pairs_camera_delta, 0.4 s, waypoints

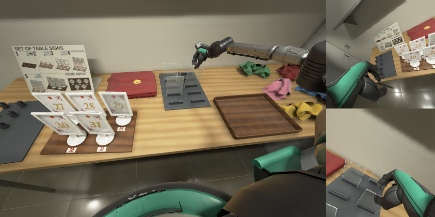R 198 -269 719, -21 48 85, -8 -87 48, 21, tips 15 28 125, 24 65 126, 7 65 126, -10 40 66, -21 40 59. L -519 63 84, 0 66 75, 48 66 -58, 22, tips 15 -28 124, 24 -65 125, 6 -65 125, -10 -40 66, -21 -39 60. Base. Head -17 48. Camera 561, 1 -65 -76

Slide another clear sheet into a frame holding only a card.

R: position x=+12 y=-5 z=+6 rotation rx=+0.3 ry=+0.1 rz=-0.1 grip=+1 thumb thumb_x=-1 thumb_y=+0 thumb_z=-1 index index_x=+0 index_y=+0 index_z=+0 middle middle_x=+0 middle_y=+0 middle_z=+0 ring ring_x=+0 ring_y=+1 ring_z=-1 little little_x=+0 little_y=+0 little_z=+0 | L: position x=+0 y=+0 z=+0 grip=+1 thumb thumb_x=+0 thumb_y=+0 thumb_z=+0 index index_x=+0 index_y=+0 index_z=+0 middle middle_x=+0 middle_y=+0 middle_z=+0 ring ring_x=+0 ring_y=-1 ring_z=-1 little little_x=+0 little_y=+0 little_z=+0 | base forward=+0 left=+0 turn_left=+0.0
